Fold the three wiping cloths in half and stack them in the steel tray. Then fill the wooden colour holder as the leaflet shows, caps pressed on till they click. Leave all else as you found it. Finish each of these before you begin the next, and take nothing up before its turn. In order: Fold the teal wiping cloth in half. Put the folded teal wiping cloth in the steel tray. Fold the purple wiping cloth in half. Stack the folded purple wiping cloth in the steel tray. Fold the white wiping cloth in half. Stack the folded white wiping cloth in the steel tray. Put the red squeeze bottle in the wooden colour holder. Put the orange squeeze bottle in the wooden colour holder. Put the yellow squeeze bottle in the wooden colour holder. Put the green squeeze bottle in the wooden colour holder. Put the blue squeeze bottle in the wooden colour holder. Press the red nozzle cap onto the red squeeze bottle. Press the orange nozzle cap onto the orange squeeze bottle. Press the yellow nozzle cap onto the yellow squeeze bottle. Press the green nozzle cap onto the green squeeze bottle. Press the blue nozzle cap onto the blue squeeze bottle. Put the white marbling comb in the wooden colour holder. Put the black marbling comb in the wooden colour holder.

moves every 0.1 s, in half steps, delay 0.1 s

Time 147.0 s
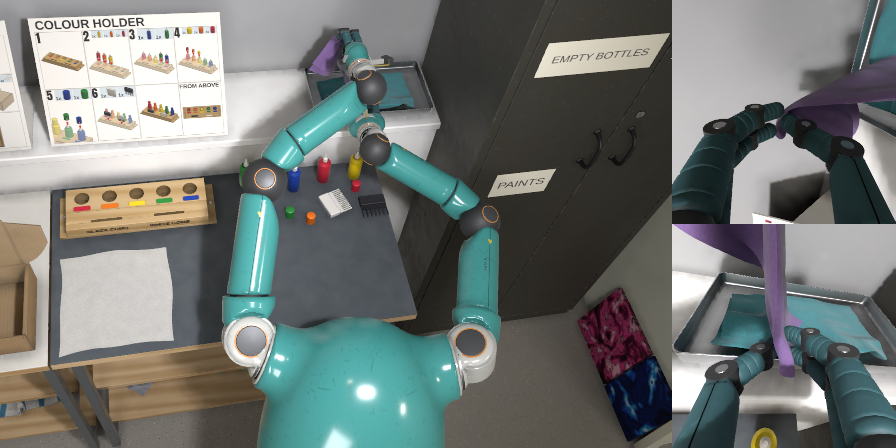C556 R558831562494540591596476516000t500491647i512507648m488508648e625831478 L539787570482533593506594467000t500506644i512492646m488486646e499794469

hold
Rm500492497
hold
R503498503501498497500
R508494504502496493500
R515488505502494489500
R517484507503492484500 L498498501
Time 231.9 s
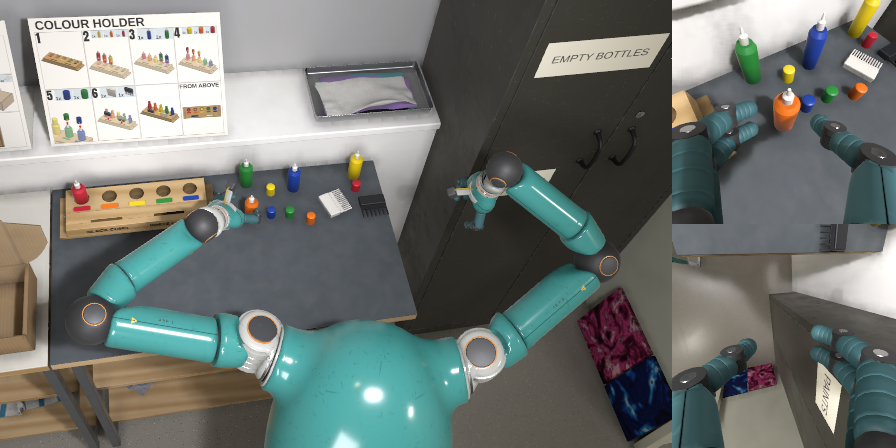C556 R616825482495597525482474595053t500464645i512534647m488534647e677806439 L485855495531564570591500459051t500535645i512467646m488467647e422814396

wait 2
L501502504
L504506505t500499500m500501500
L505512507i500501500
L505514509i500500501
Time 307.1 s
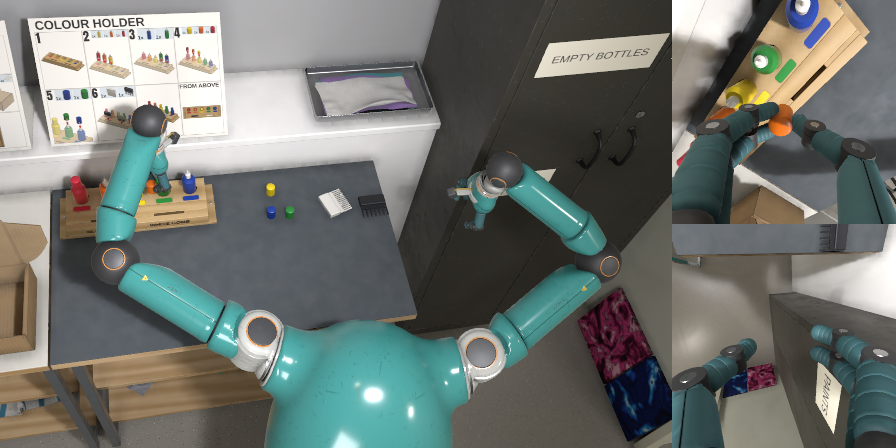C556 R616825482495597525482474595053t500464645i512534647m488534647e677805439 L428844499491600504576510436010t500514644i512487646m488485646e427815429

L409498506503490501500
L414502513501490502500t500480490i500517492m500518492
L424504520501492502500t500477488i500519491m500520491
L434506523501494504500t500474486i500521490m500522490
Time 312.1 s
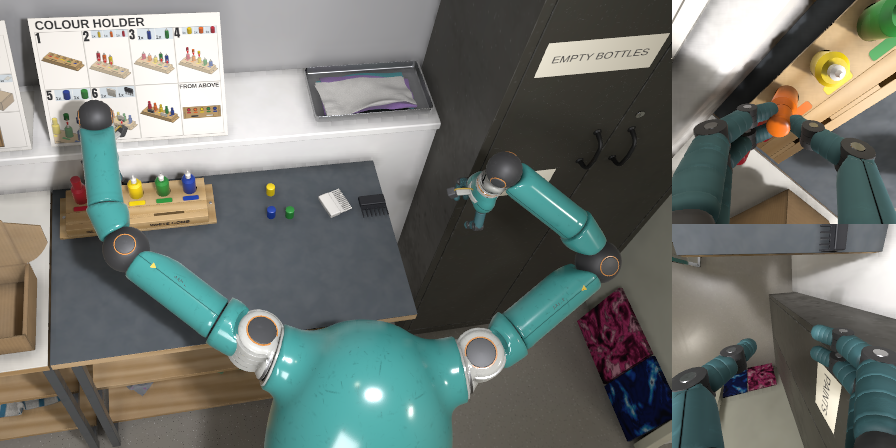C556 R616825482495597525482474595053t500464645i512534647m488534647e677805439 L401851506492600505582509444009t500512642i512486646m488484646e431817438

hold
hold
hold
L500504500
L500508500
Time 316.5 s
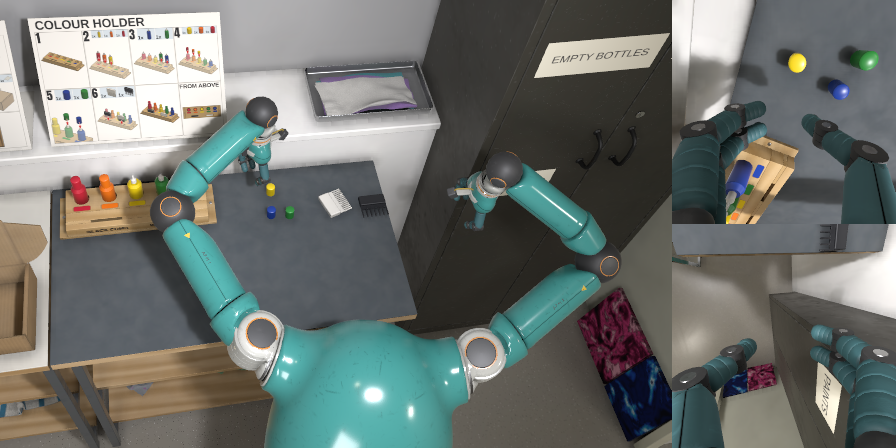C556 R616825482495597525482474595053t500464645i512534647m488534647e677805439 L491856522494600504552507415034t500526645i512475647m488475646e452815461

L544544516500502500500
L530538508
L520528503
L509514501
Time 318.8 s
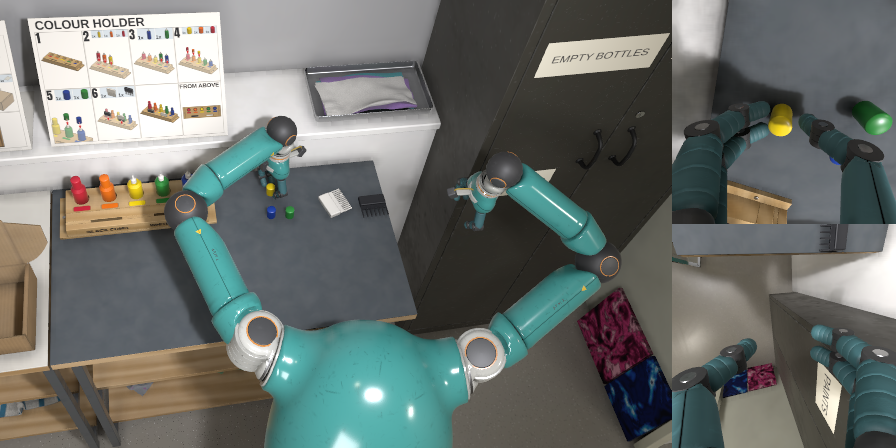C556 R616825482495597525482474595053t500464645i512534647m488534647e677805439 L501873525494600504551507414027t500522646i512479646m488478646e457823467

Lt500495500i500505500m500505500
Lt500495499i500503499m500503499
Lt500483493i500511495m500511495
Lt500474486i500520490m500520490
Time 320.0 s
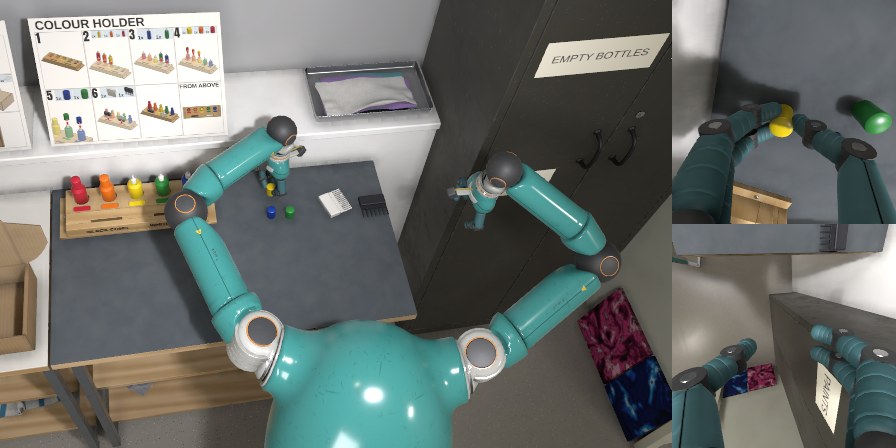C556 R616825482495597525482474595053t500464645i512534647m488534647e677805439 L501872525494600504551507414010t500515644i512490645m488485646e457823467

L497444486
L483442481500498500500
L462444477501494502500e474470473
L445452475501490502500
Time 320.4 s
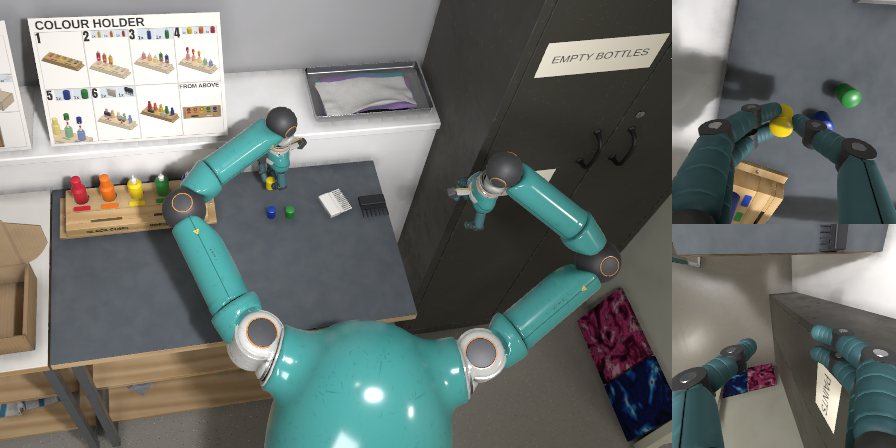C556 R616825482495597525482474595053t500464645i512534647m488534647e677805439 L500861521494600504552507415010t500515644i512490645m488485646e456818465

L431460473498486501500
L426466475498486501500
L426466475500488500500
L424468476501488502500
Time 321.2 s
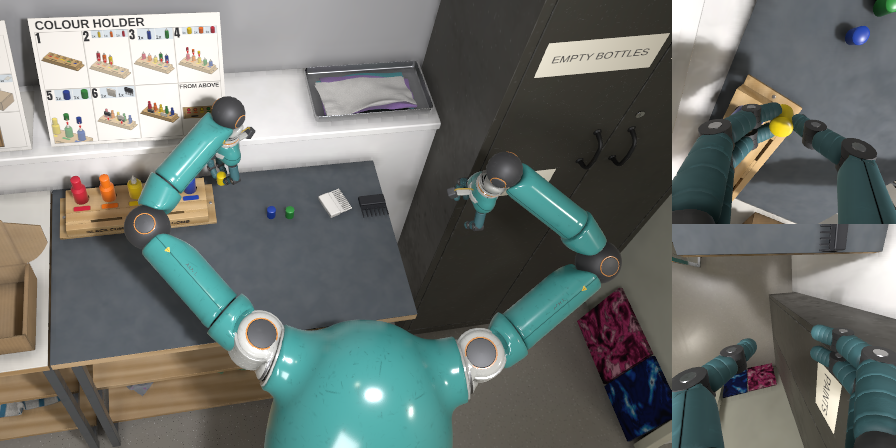C556 R616825482495597525482474595053t500464645i512534647m488534647e677805439 L469846510492600504566508426010t500515644i512490645m488485646e439813448

L416494483499488503500
L416496485501488502500
L416496485501488502500
L416496485501488502500
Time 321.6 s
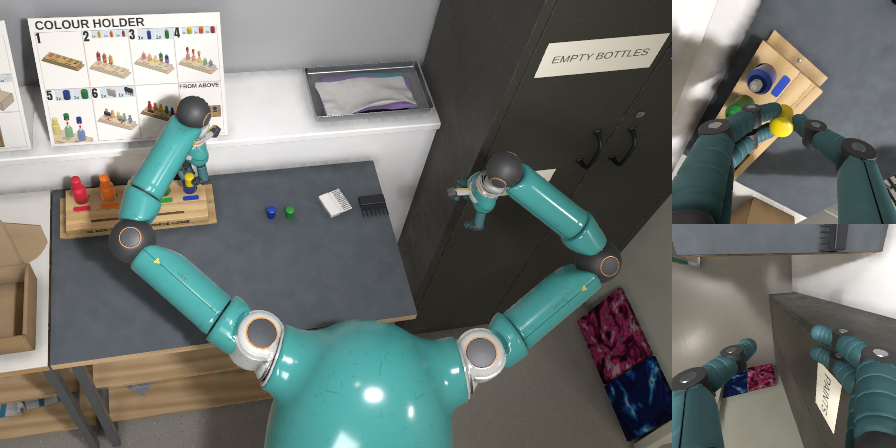C556 R616825482495597525482474595053t500464645i512534647m488534647e677805439 L450844506491600503573509433010t500515644i512490645m488485646e433814440

L417498487501488502500m500526487e485496469
L416500496501488502500
L419500505500490500500
L427504515500492500500
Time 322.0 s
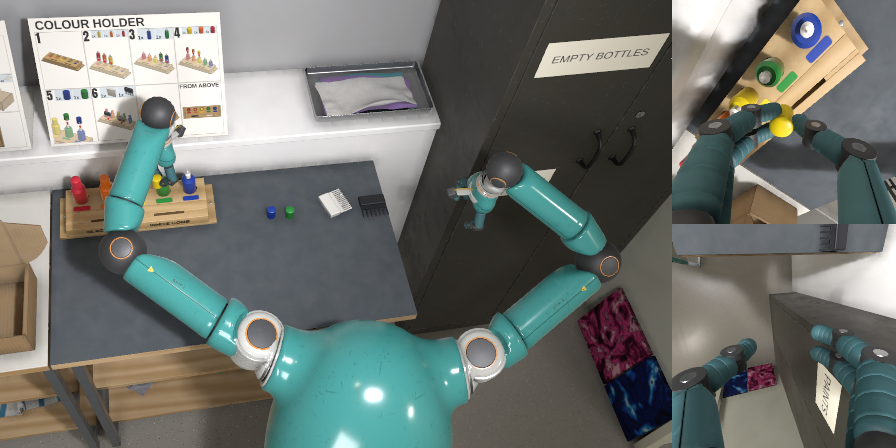C556 R616825482495597525482474595053t500464645i512534647m488534647e677805439 L432843503490599502579509440010t500515644i512490645m488485646e430814434

L439506519501494502500
L453506517
L469504513501498502500
L484502508
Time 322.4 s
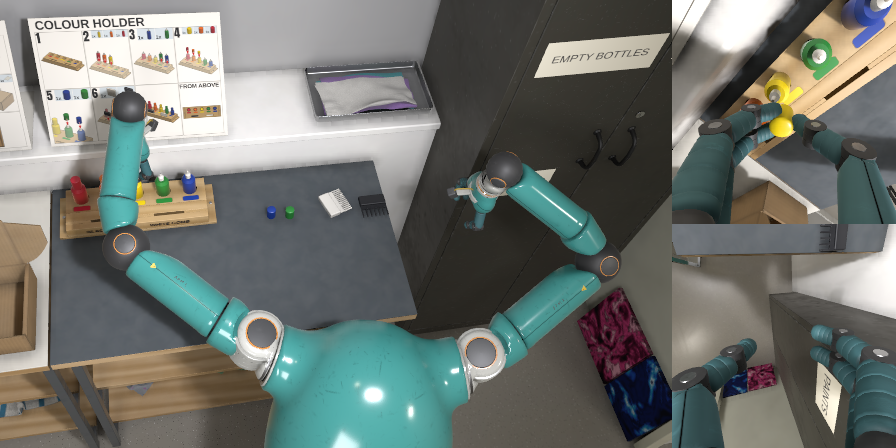C556 R616825482495597525482474595053t500464645i512534647m488534647e677805439 L418844506490599501582509443010t500515644i512490645m488485646e432814438

L494500502
hold
hold
L503500501
L503500503
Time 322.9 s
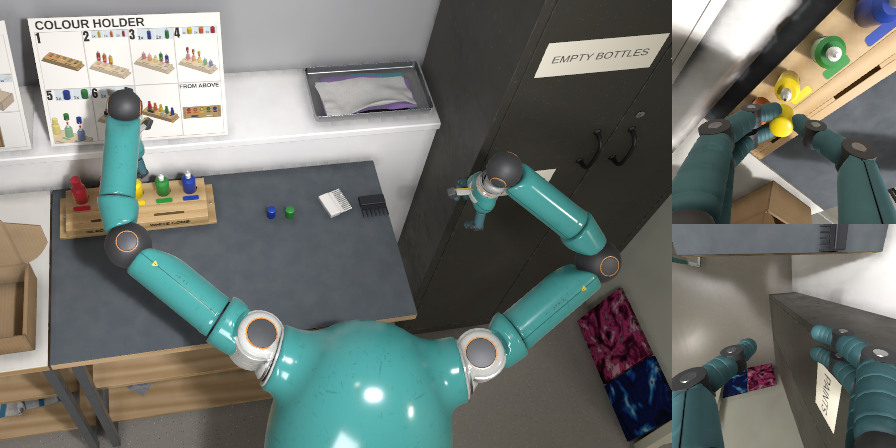C556 R616825482495597525482474595053t500464645i512534647m488534647e677805439 L416845507489599501582510444010t500515644i512490645m488485646e432814439

L505500507
L505502507498500501500
L507502508
L507502508498500501500
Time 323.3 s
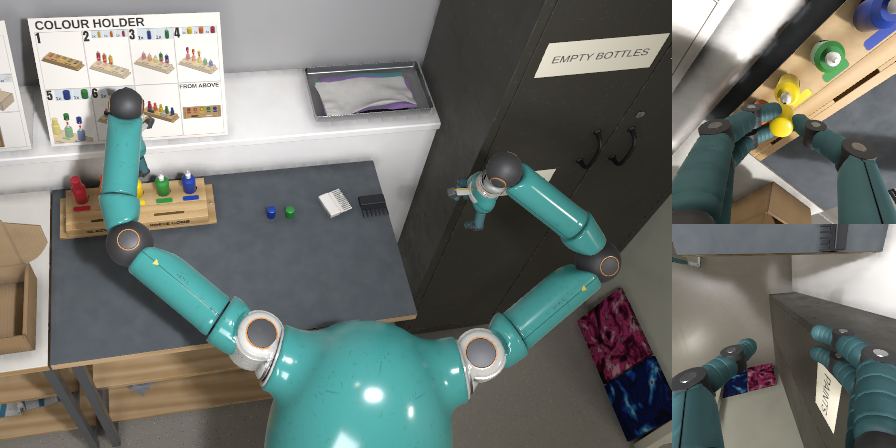C556 R616825482495597525482474595053t500464645i512534647m488534647e677805439 L416845508489599501582509444010t500515644i512490645m488485646e433814440

L505504509
L505508507
L501510504
L500512500
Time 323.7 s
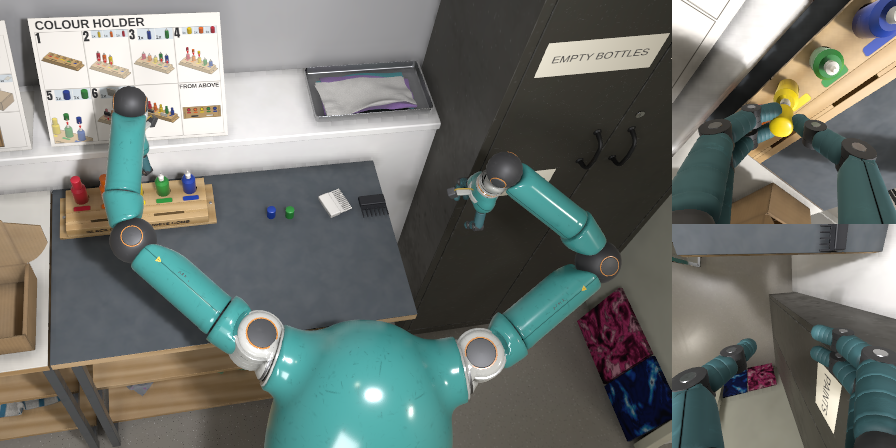C556 R616825482495597525482474595053t500464645i512534647m488534647e677805439 L418846510489599500582509444010t500515644i512490645m488485646e434814442

L499512498
L500512500
L500512500i500518492m500527486
L500512500
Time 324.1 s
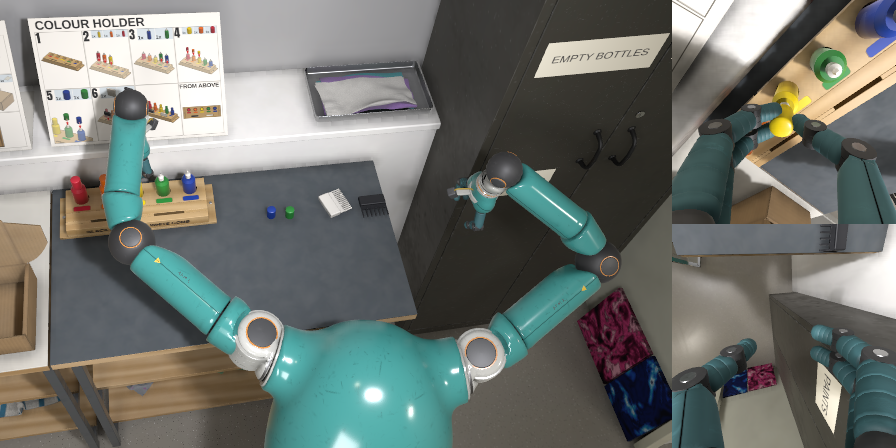C556 R616825482495597525482474595053t500464645i512534647m488534647e677805439 L418849510489599500582509444010t500515644i512490645m488485646e433815441

L500512500
L500510500
L500506500
L500504500
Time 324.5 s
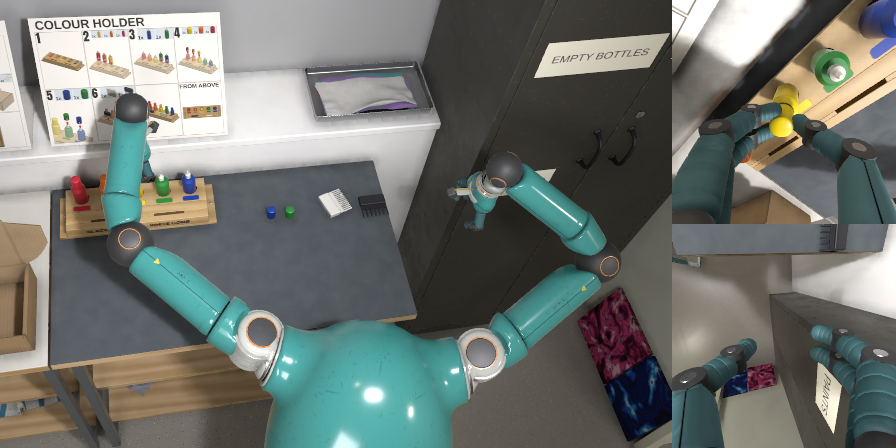C556 R616825482495597525482474595053t500464645i512534647m488534647e677805439 L418851510489599500582509444010t500515644i512490646m488486646e433816440

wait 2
L500506500
L500510500
L498512501
L498514501
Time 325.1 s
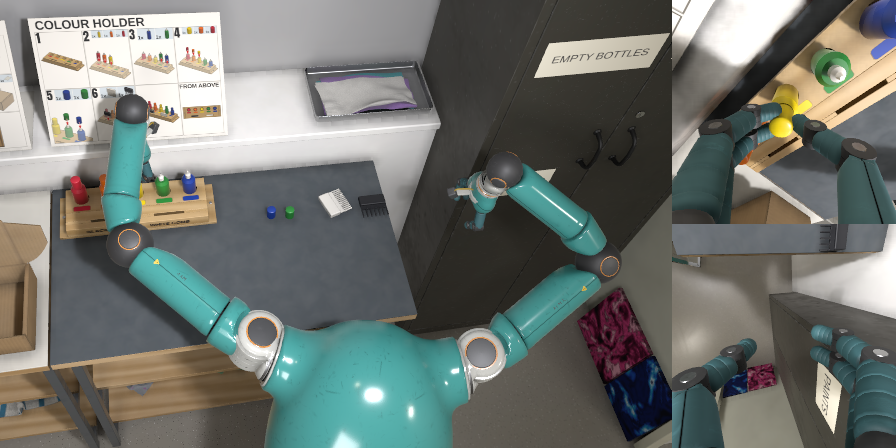C556 R616825482495597525482474595053t500464645i512534647m488534647e677805439 L418851510489599500582510444010t500515644i512490646m488485646e433816440

L498518501497500499500
L498518501
L498522501
L498524501
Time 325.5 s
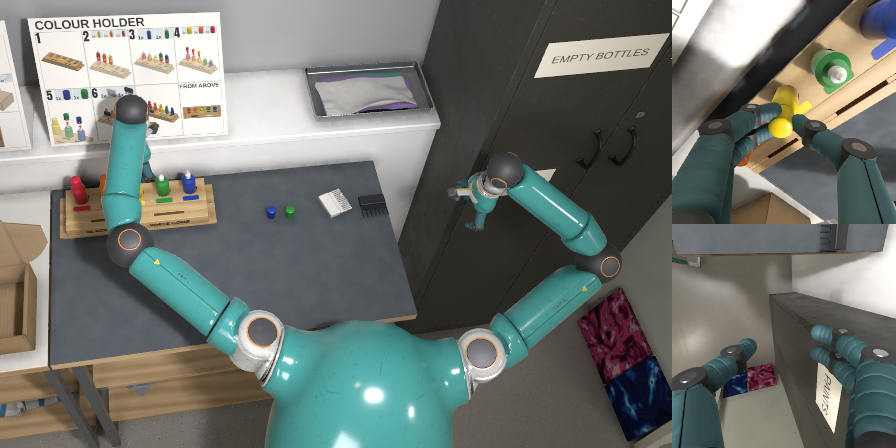C556 R616825482495597525482474595053t500464645i512534647m488534647e677805439 L418852510489599500582509444010t500514644i512490646m488485646e433816440

L498526501i500521489m500524489
L498528501
L496528501
L496528501
hold
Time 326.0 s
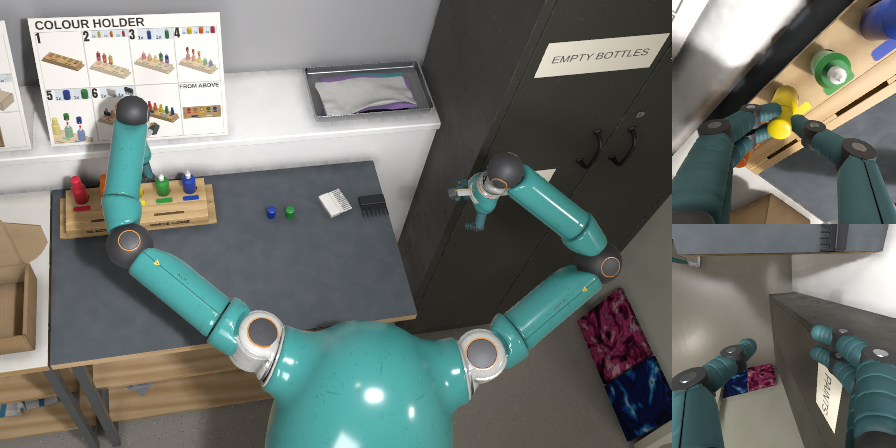C556 R617825482495597525482474595053t500464645i512534647m488534647e677805439 L418852510489599501582510444009t500513643i512490645m488484646e432817440

hold
L496522501
L496516501
L496512501
L496506501
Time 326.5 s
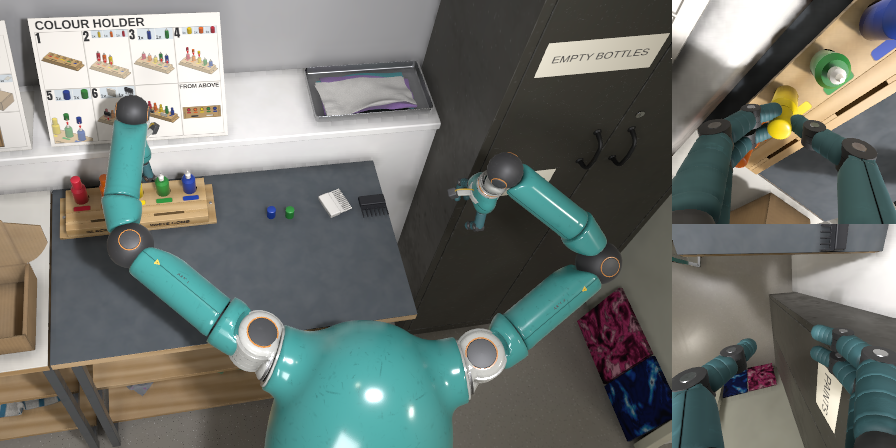C556 R616825482495597525482474595053t500464645i512534647m488534647e677805439 L418852510489599500582509444009t500513643i512490645m488484646e433817440

L498502501
L497496499
L497492499
L500488500t500476488i500518491m500524490
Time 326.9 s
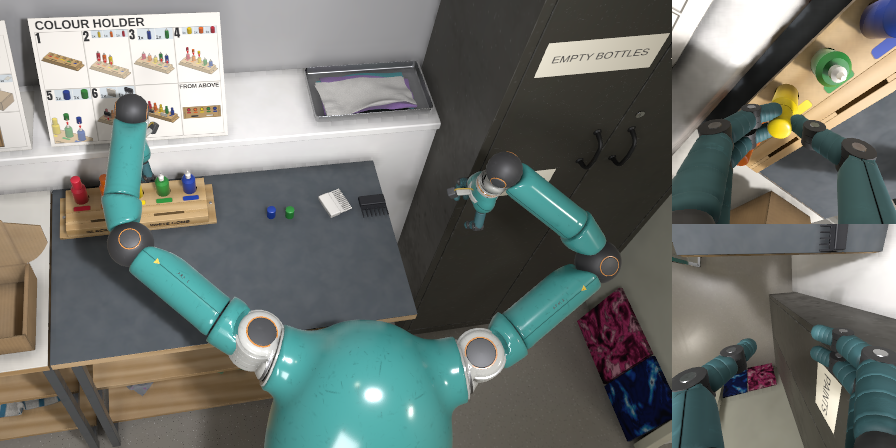C556 R616825482495597525482474595053t500464645i512534647m488534647e677805439 L417851510489599499582509444009t500513643i512490645m488484646e433816441

Lt500482492i500514494m500520492
L502496499i500513494
Lm500519493
hold
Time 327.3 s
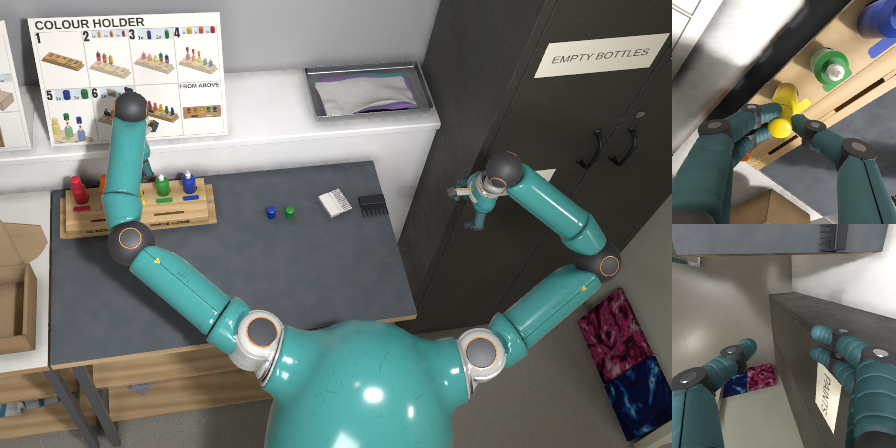C556 R616825482495597525482474595053t500464645i512534647m488534647e677805439 L418850510489599499582509444010t500514644i512490645m488484646e433816441

hold
L500504500
L498508501
L498508501
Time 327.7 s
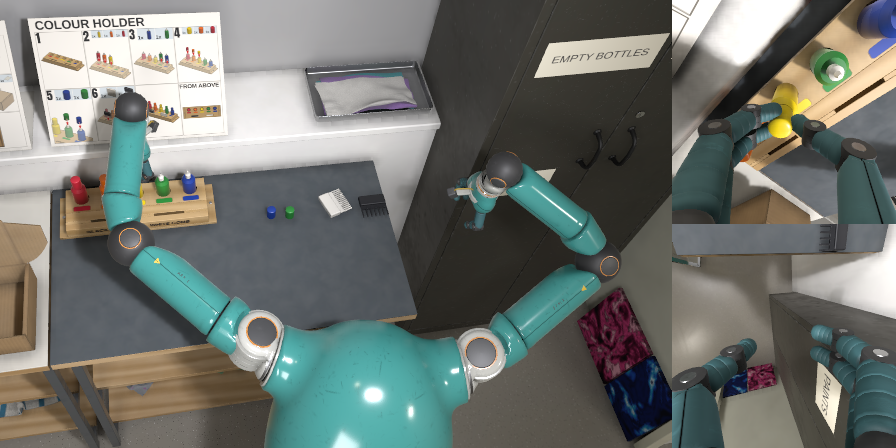C556 R616825482495597525482474595053t500464645i512534647m488534647e677805439 L418851510489599499582509444010t500514644i512490645m488484647e433816441

L500506500t500486494i500510496m500514495
L502504499t500495499i500504499m500505499
Lt500501500i500499500m500499500
Lt500502500i500498500m500498500
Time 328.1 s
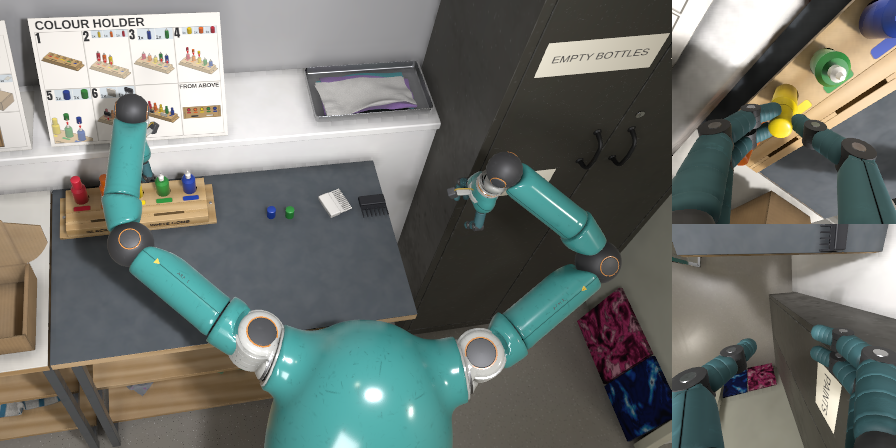C556 R616825482495597525482474595053t500464645i512534647m488534647e677805439 L418852510489599500582509444012t500515644i512489646m488483647e433816441

Lt500503500i500497500m500497500
Lt500504500i500496500m500496500
Lt500508500i500488500m500494499
Lt500506501i500490501
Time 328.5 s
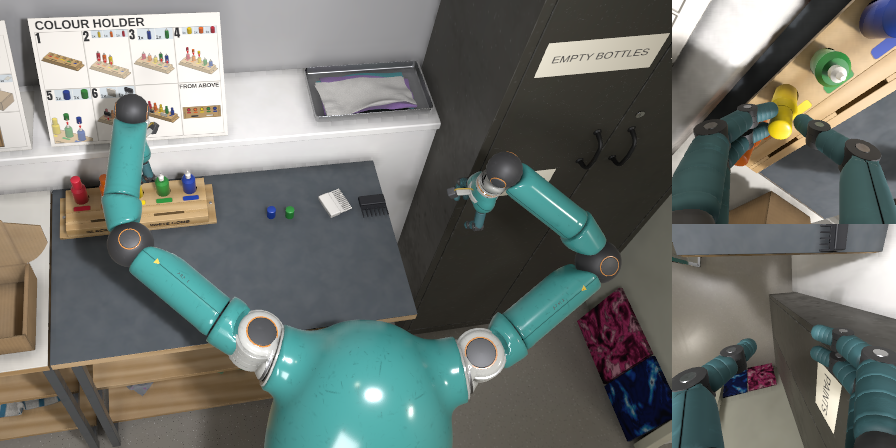C556 R616825482495597525482474595053t500464645i512534647m488534647e677805439 L418852510489599499582509444020t500519644i512485646m488479647e433817441

Lt500504501m500497500
Lt500502501m500499500
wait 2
L500488500t500501500i500499500
L504474499i500498500m500499500
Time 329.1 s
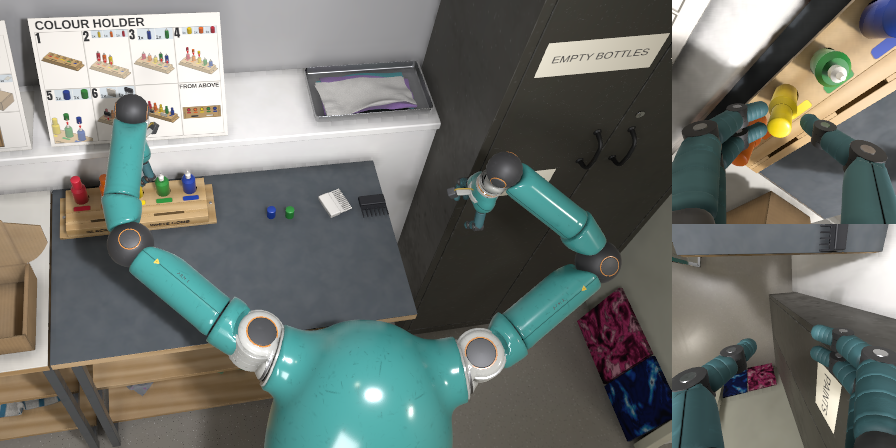C556 R616825482495597525482474595053t500464645i512534647m488534647e677805439 L418852510489599499582509444031t500525645i512477647m488476647e433817441

L521468495500502500500t500501500
L538470489500504500500t500501500
L559476480500506500500
L574484476500510500500e491488480
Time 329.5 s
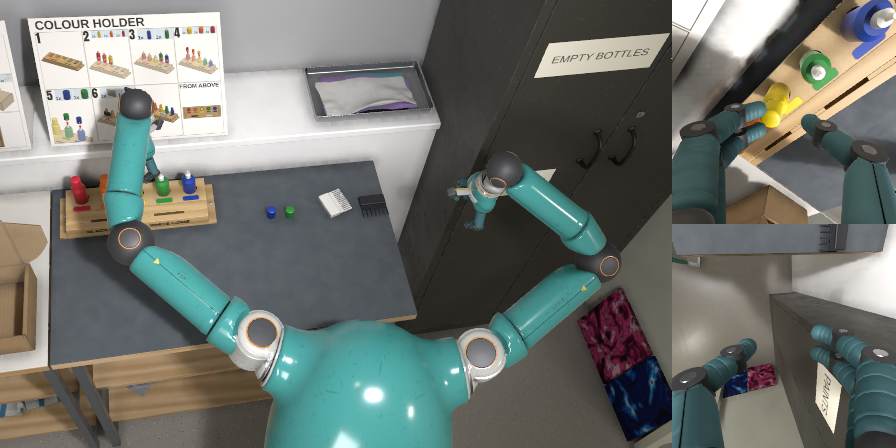C556 R616825482495597525482474595053t500464645i512534647m488534647e677805439 L422846509489599500581509442034t500526645i512475647m488475647e433815440

L584494479499514498500
L587500489499516498500
L585506496499518498500
L588508497499520496500
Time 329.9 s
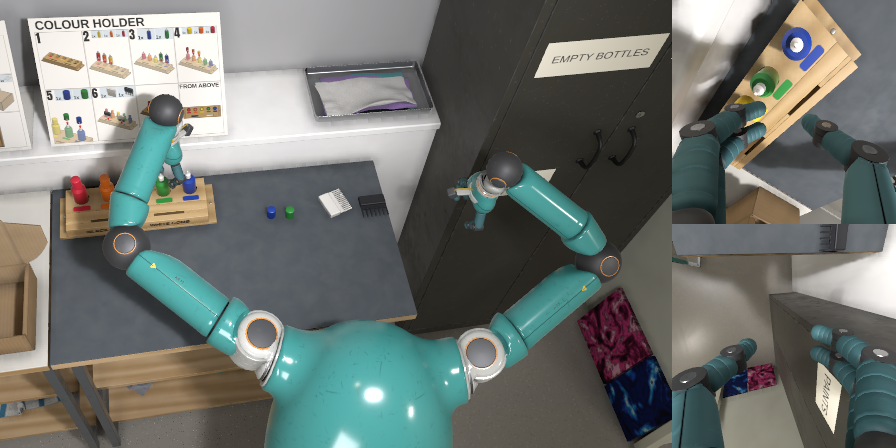C556 R616825482495597525482474595053t500464645i512534647m488534647e677805439 L440844505489599501575509435034t500526646i512475647m488475647e432813437

L588508497499520496500
L587506499499520498500
L587508499499520498500
L589510499499520498500e519496525
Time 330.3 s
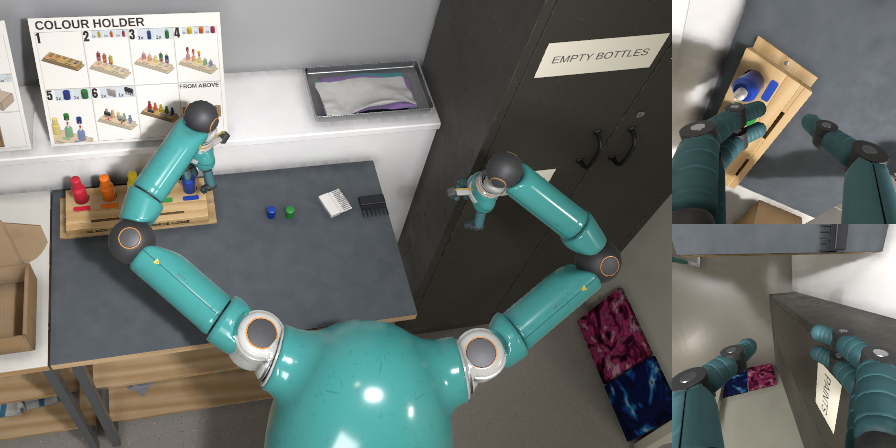C556 R616825482495597525482474595053t500464645i512534647m488534647e677805439 L459845505491600503565508424034t500526646i512475647m488475647e434814442

L589512499501520497500e522494526
L585514500499516498500e526498531
L583520501499514498500e526502533
L583526501499512498500e530506536
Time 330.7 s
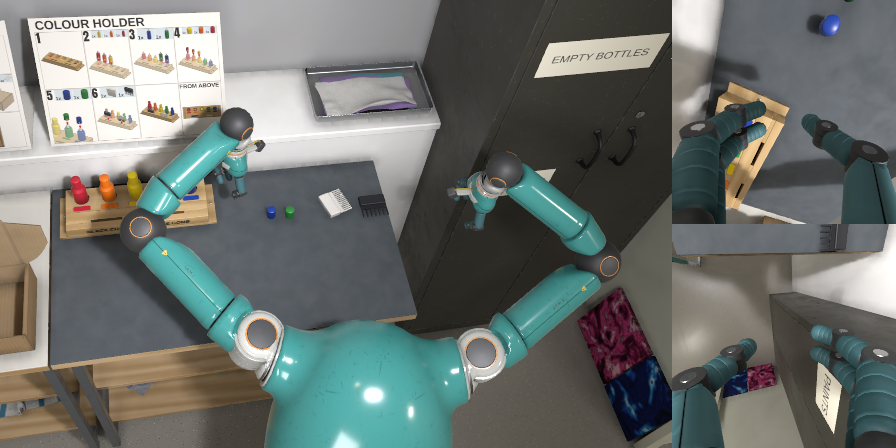C556 R616825482495597525482474595053t500464645i512534647m488534647e677805439 L478848505492600504553508416034t500526646i512475647m488475647e439813448

L582530503499510498500e532506536
L582532503500510500500
L580532504502508499500
L577536503499508498500
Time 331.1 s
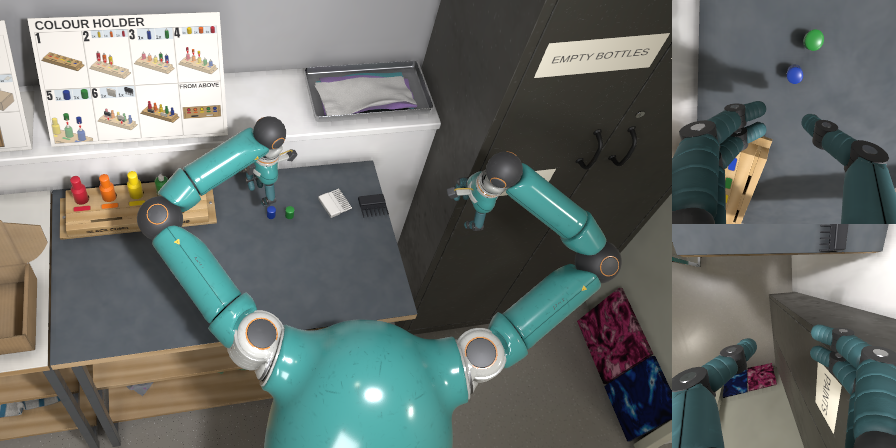C556 R616825482495597525482474595053t500464645i512534647m488534647e677805439 L497854506493600504546507411034t500526646i512475647m488475647e447814457

L565538503499506498500
L550538504
L535534505
L522528503
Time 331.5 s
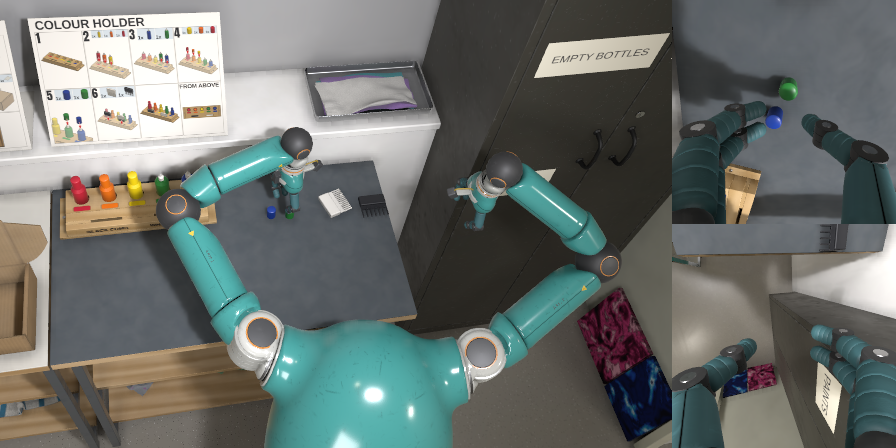C556 R616825482495597525482474595053t500464645i512534647m488534647e677805439 L511862507494600505542507409034t500526646i512475647m488475647e455817464

L509514501
L503504501
hold
hold
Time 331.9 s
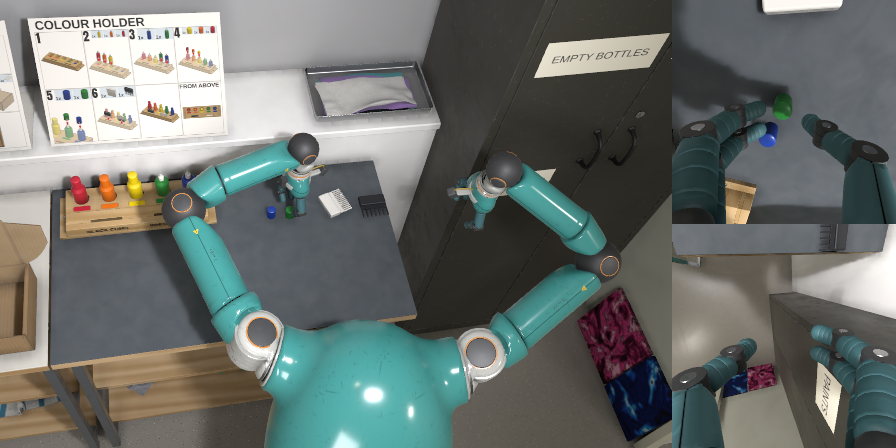C556 R616825482495597525482474595053t500464645i512534647m488534647e677805439 L514866507494600505542507410034t500526646i512475647m488475647e457819466

L500502500
L500506500t500499500i500501500
L500510500t500496499i500503499m500503499
L500514500t500498500i500502500m500502500
L500518500t500496499i500503499m500503499
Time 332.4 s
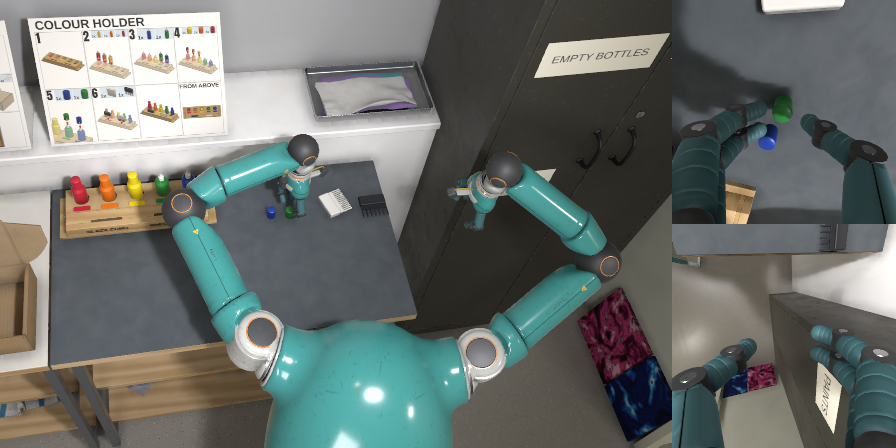C556 R616825482495597525482474595053t500464645i512534647m488534647e677805439 L514868507494600505542507410031t500524645i512476646m488476646e457819466

L500520500t500500501i500501500m500501500
L501518502t500497500i500502500m500502500e500500500
L501514502t500501501i500500501m500501501
L502510499
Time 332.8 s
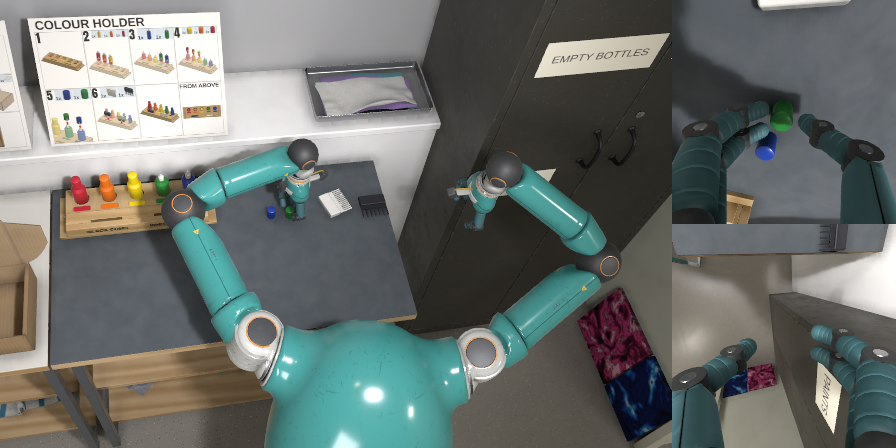C556 R616825482495597525482474595053t500464645i512534647m488534647e677805439 L514872508494600505542507410027t500522645i512478646m488478646e456821466

L500508500t500501500
L500504500
hold
hold
Lt500491500i500509500m500509500
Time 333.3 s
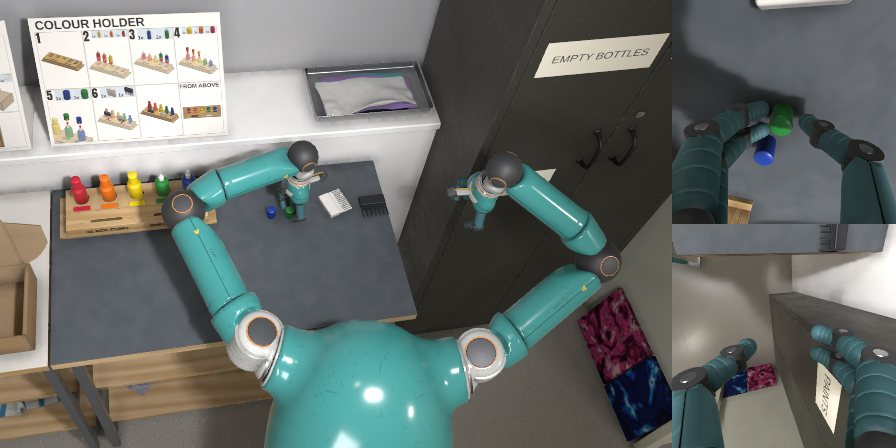C556 R616825482495597525482474595053t500464645i512534647m488534647e677805439 L515873508494600505542507410028t500523646i512477647m488478647e456821466

Lt500496499i500504499m500503499
Lt500487495i500511496m500511496
Lt500495500i500506500m500506500
Lt500502501i500503501m500499501
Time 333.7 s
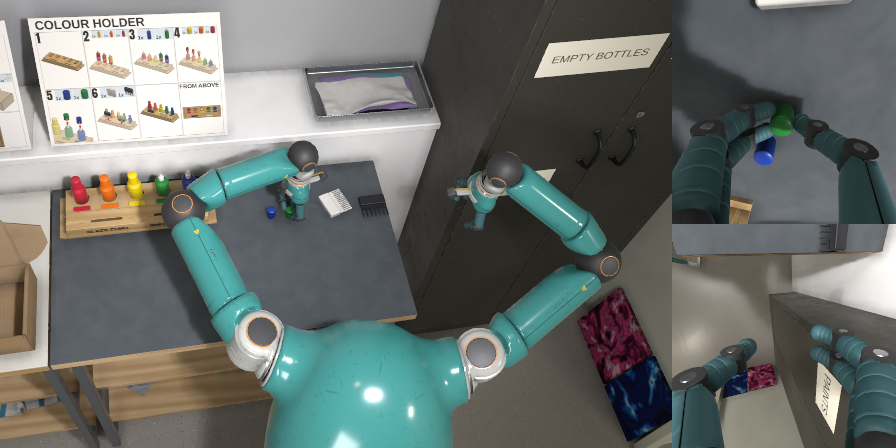C556 R616825482495597525482474595053t500464645i512534647m488534647e677805439 L515873508494600505542507410014t500516644i512485645m488484646e456821466

Lt500494498i500503499m500505498
Lt500481490i500512494m500515493
Lt500471483i500519489m500522489
Lt500473485i500519491
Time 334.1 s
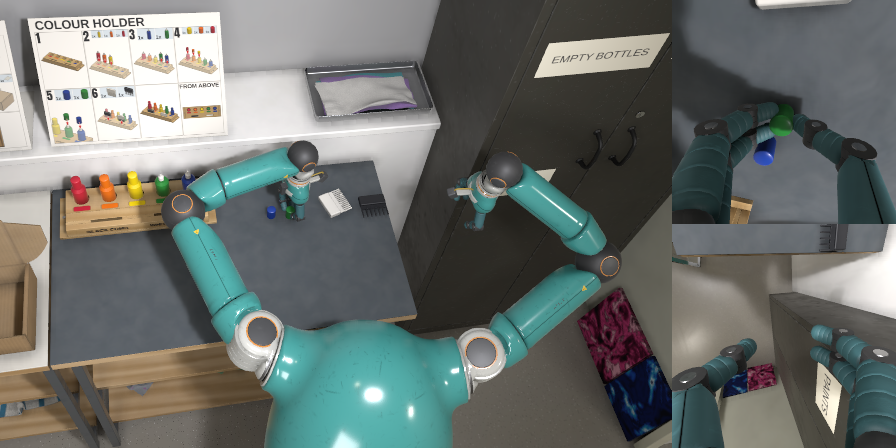C556 R616825482495597525482474595053t500464645i512534647m488534647e677805439 L515873508494600505542507410011t500514644i512487645m488485646e456821466

Li500520491m500522490
hold
hold
L500486500
L500472500
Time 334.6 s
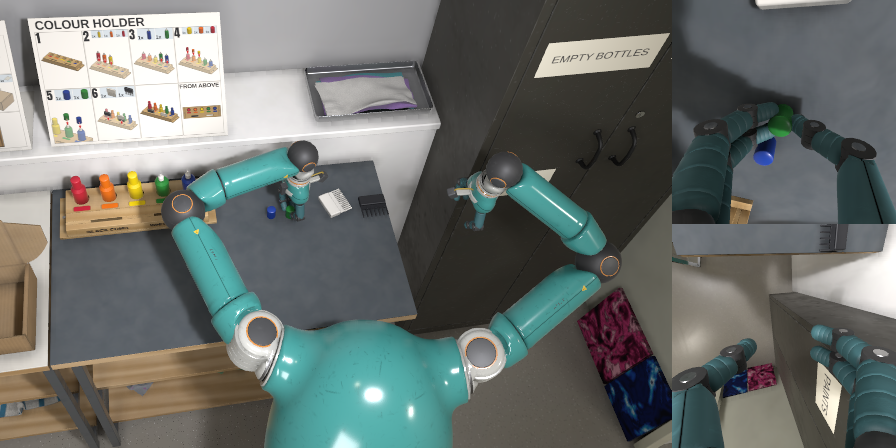C556 R616825482495597525482474595053t500464645i512534647m488534647e677805439 L515873508494600505542507410010t500513643i512487645m488485645e456821466

L500454500
L494442500
L475442500500496500500
L451450500501492502500
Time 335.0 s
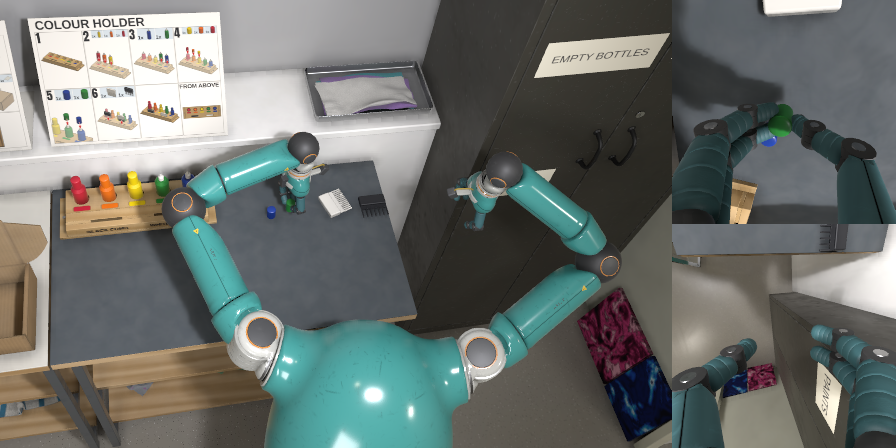C556 R616825482495597525482474595053t500464645i512534647m488534647e677805439 L514864508494600505542507410010t500513643i512487645m488485645e457818465

L432460498501490502500
L421468498501488502500
L416472497500486500500
L416474497500486500500e457488456
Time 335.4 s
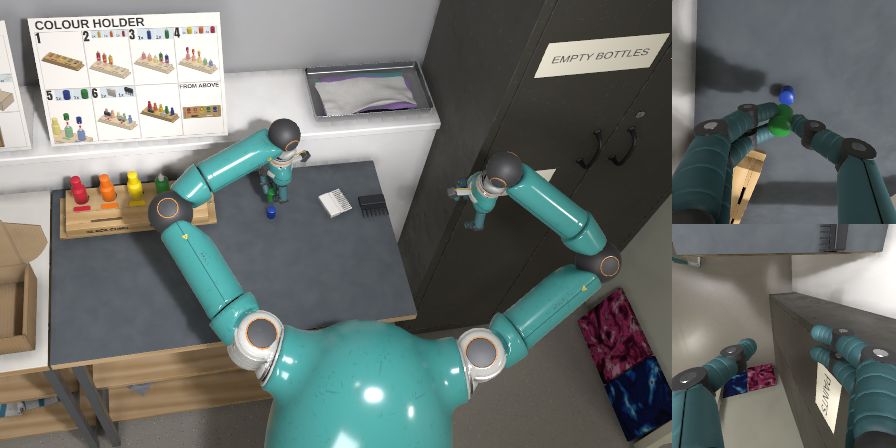C556 R616825482495597525482474595053t500464645i512534647m488534647e677805439 L500854507493600505549508413010t500513643i512487645m488485645e449815459

L416476497501486502500
L415476498501486502500
L413480499501486502500
L413482499503484501500
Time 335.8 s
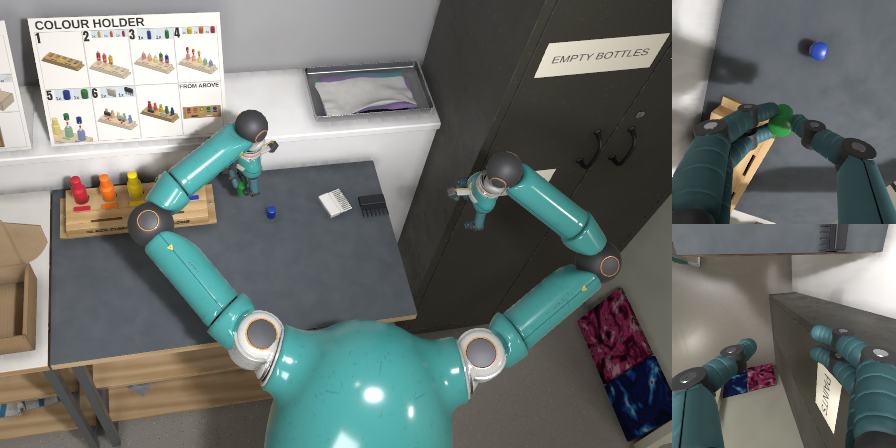C556 R616825482495597525482474595053t500464645i512534647m488534647e677805439 L482849506492600505558508419010t500513643i512487645m488485645e441813450

L415484498503482501500
L415486498501482504500
L413488499501482504500
L411490501501482502500
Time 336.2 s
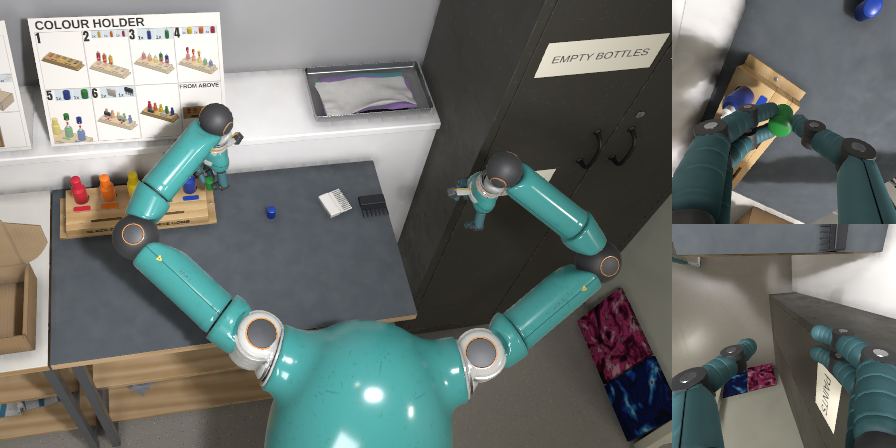C556 R616825482495597525482474595053t500464645i512534647m488534647e677805439 L462845505490599505568510427010t500513643i512487645m488485645e435813442

L415494506501484502500
L415498513503486501500
L426502519503490501500
L436506522501492502500e504496505
